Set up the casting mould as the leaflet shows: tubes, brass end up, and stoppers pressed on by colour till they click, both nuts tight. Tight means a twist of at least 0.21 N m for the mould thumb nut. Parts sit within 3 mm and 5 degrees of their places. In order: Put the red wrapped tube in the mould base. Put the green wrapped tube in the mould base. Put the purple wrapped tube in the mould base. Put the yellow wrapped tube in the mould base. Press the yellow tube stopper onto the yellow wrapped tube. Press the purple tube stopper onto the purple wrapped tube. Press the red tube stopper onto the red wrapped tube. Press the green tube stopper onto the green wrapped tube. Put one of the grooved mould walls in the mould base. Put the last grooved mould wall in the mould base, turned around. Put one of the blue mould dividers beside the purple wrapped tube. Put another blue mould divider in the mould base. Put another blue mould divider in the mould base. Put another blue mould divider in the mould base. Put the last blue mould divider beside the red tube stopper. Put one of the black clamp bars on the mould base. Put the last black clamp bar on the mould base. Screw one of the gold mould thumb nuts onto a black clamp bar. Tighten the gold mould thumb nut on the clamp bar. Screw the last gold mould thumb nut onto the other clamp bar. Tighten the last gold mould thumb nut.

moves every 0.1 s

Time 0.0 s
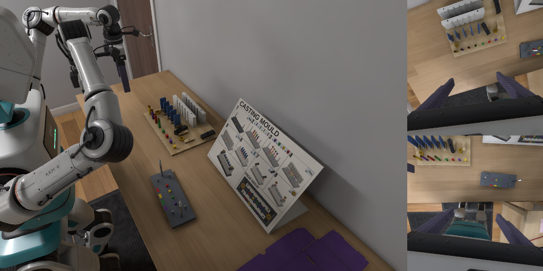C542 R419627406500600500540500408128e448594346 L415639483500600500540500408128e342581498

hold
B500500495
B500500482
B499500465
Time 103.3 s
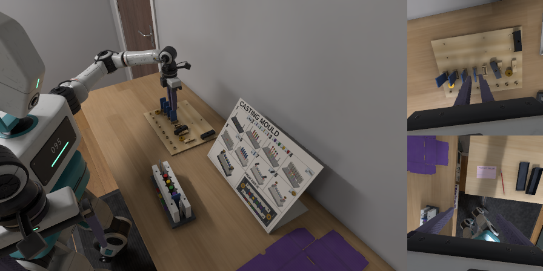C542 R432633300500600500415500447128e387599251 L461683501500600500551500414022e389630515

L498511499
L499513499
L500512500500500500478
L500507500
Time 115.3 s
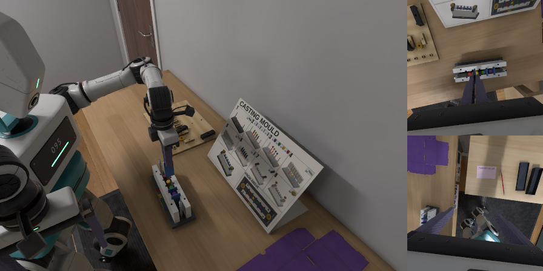C542 R432633300500600500415500447128e387599251 L469665392500600501545501411005e443613462

L499507480
L500506493
L500502499499500500500
hold
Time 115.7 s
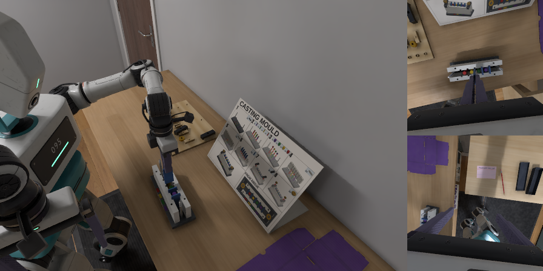C542 R432633300500600500415500447128e387599251 L468667389500600500545500411005e445614458

hold
L501504500
L501508500
L500509500
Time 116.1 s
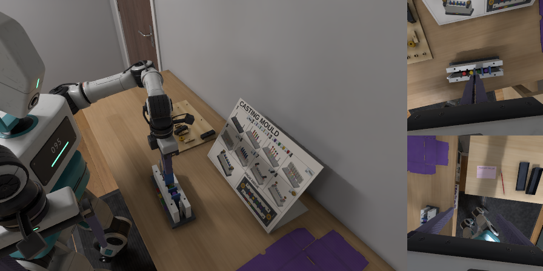C542 R432633300500600500415500447128e387599251 L469669389500600500545500411005e445615459

L500509500
L500513500
L500518500
L500522500
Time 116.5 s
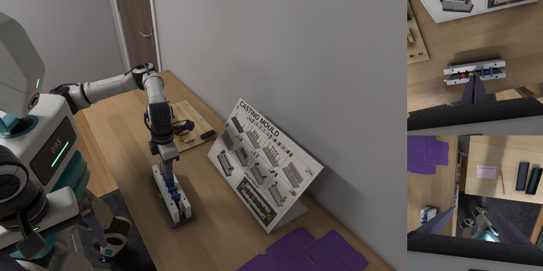C542 R432633300500600500415500447128e387599251 L469676389500600500545500411005e445618459

L500524501
L500523500499500500500
L500520500
L501514500
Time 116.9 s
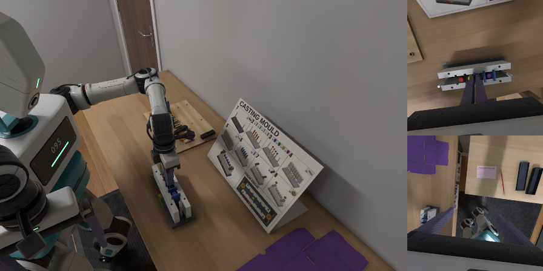C542 R432633300500600500415500447128e387599251 L469686389500600499545499411005e446623461

L500509500
L500504500
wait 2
L500502500500500500514
L500502500500500500508
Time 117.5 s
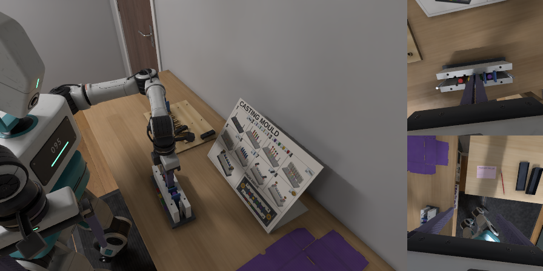C542 R432633300500600500415500447128e387599251 L469687389500600499545499411005e446624461

hold
L500501500
hold
hold
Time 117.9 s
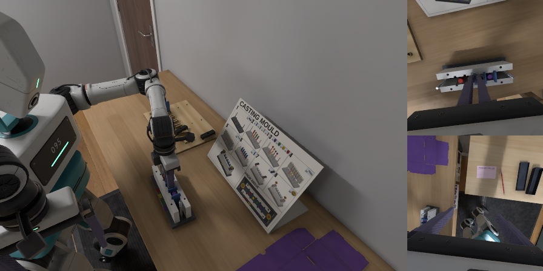C542 R432633300500600500415500447128e387599251 L469687389500600500545500411013e446624461

L500499500
L500492500
L500484502
L498479512500500500504
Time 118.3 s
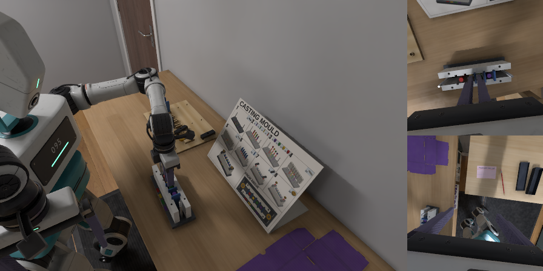C542 R432633300500600500415500447128e387599251 L469684389500600499545499411013e446622461

L496479525500500500503e491487521
L495485542
L493493556500499501504
L492497561
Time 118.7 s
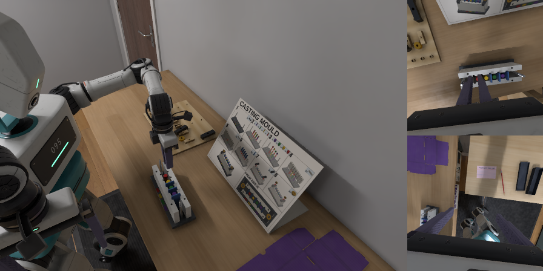C542 R432633300500600500415500447128e387600251 L466677406500600499546499411016e439620476

L491499562501499500500
L491500562501499500500
L491500562501499501504
L491500562501499501500
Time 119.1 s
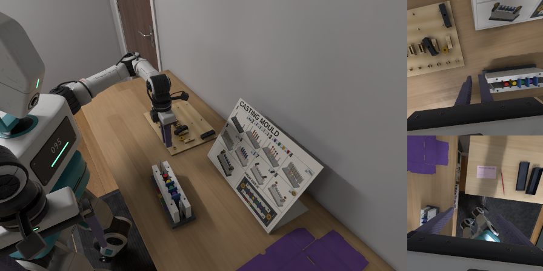C542 R432633300500600500415500447128e387600251 L462676434500600499547499412020e423623497

L491500562501499501500e457506533
L492499562501498500500e456505528
L492499562e457506523
L492499562501499500500
